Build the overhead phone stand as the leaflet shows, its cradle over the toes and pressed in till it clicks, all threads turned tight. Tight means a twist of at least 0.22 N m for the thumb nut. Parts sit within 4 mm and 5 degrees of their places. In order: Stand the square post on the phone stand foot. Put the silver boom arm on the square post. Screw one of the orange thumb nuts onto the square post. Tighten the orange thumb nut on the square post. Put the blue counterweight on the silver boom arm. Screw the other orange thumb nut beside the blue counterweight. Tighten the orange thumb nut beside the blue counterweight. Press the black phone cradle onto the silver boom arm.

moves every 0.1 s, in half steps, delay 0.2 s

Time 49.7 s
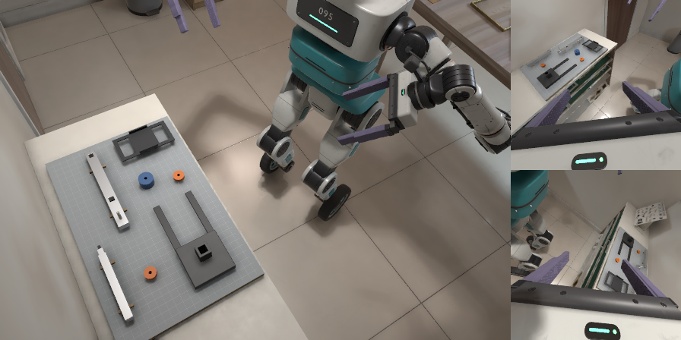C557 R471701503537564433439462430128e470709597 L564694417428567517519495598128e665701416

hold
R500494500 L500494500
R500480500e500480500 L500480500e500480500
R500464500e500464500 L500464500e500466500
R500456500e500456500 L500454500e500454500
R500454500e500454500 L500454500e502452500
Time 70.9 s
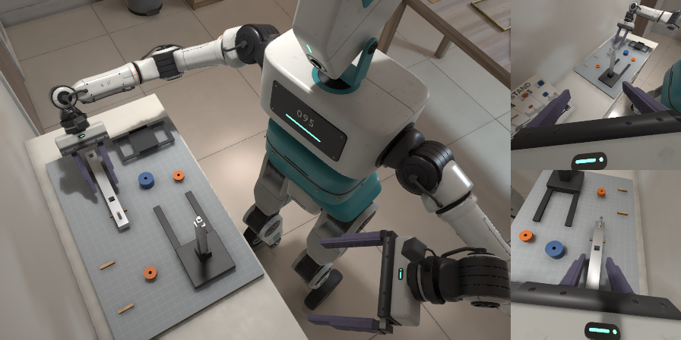C557 R408761400533578446414500448050e450712476 L537681311429567520523495597128e639688305

R503508494
hold
R500500500
R500500500500500500467
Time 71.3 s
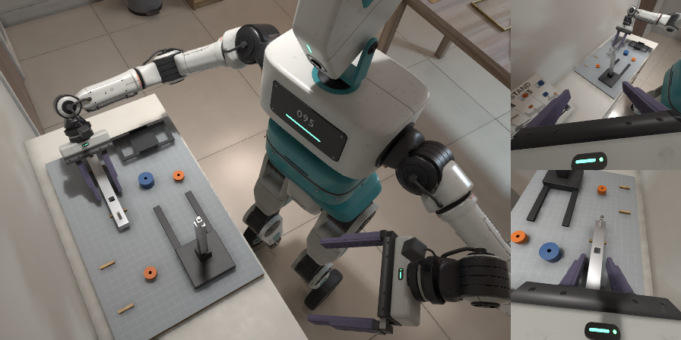C557 R409765397532578446414500448050e450713475 L537681311429567520523495597128e639688305

hold
hold
hold
hold
hold
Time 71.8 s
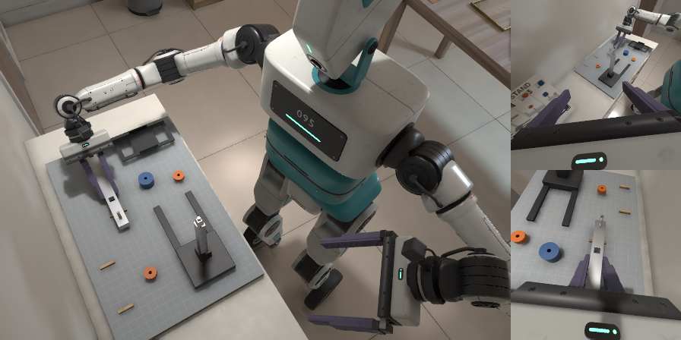C557 R409765398532578446414500448030e450713475 L537681311429567520523495597128e639688305

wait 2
R500486500
R500470500
R503442496e493488503
R507420493e491484502
R515406486
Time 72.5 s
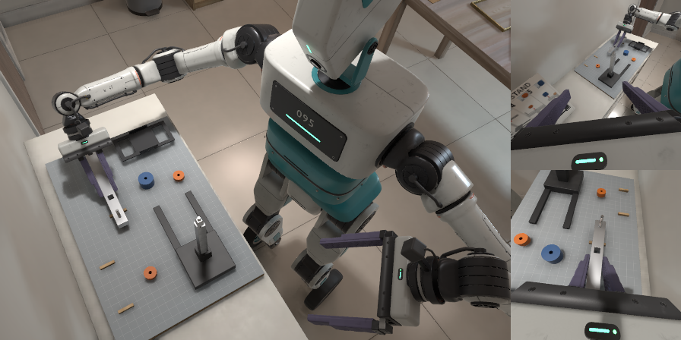C557 R410758397532578446414500449030e449712476 L537681311429567520523495597128e639688305

R524404478
R532406469
R539412465
R544416461
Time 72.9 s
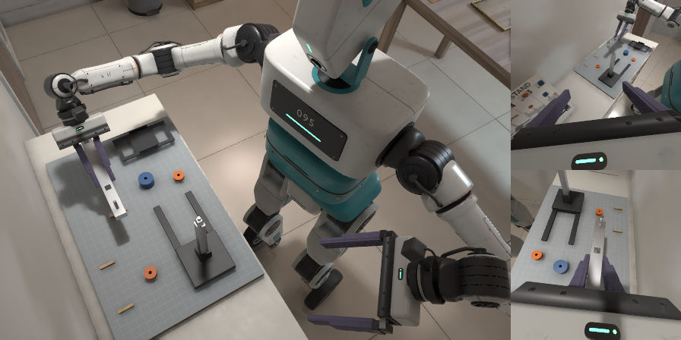C557 R415738393532578446414500449030e447707477 L537681311429567520523495597128e639688305

R550418459
R555422455e481478482
R557428454e480476478
R562432452
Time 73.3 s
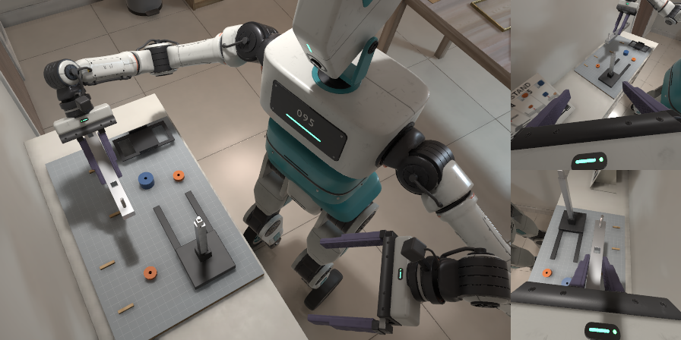C557 R425720384532578447414500449030e443703473 L537681311429567520523495597128e639688305

R566436451
R570442450
R574448451e484478465
R582458452e486478465
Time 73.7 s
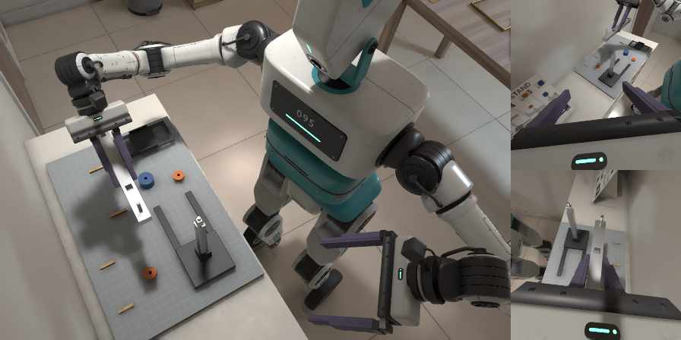C557 R442705372532578447414500449030e440700465 L537681311429567520522495597128e639688305

R584468455
R578482462
R568494472
R548502482
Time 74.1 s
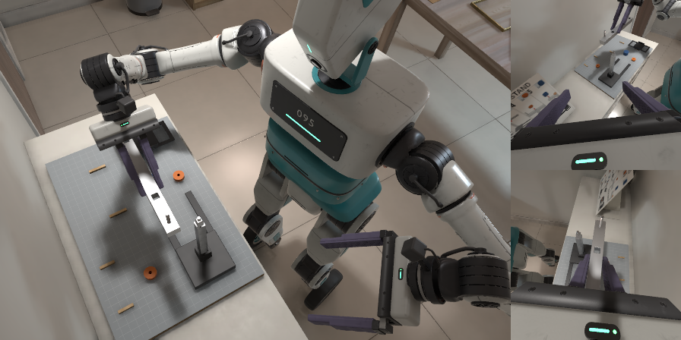C557 R457700364532578447414500449030e438697456 L537681311429567520523495597128e639688305

R528504491
R515502497
hold
hold
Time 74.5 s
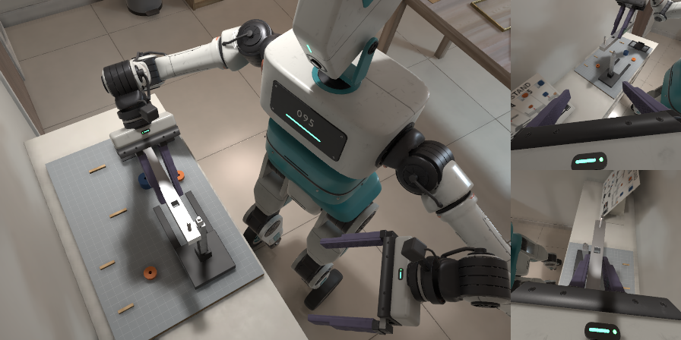C557 R465701361532578446414500448030e438698453 L537681311429567520523495597128e639688305

hold
R509498498
R523500494
R541500489
R549504487
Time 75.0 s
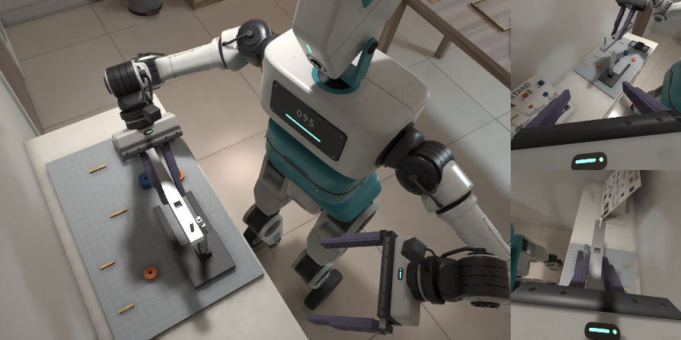C557 R467701361532578446414500449030e438699452 L537681311429567520523495597128e639688305

R543518490502500500500
R527530495
R513532498
R502530500
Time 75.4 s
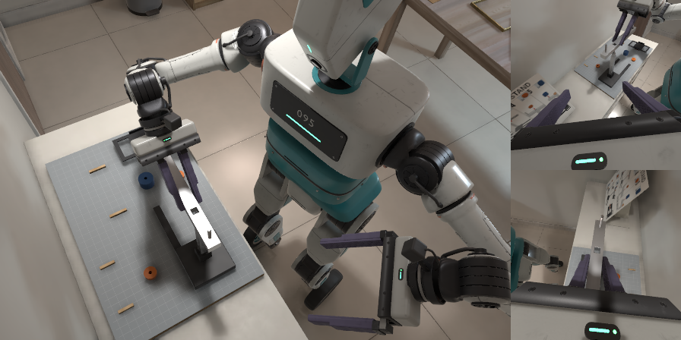C557 R476705358532578447414500449030e439701449 L537681311429567520523495597128e639688305

R500522500
R500516500
hold
hold
